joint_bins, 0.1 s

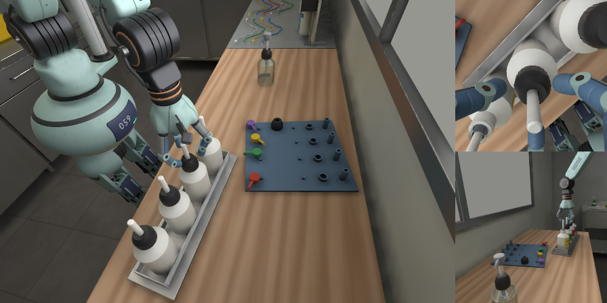R joints 24 28 110 2 38 145, 428 -191 183, 0 0 -100, -99 -16 0, 53, tips 0 -35 146, 33 13 146, -27 22 146. Torso joints 319. Base. Camera 642 -504 556, -23 64 -73, 97 23 -10

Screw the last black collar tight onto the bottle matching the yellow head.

125 121 124 125 139 121 100 128 128 128 128 129 128 128 128 128 128 128 128 128
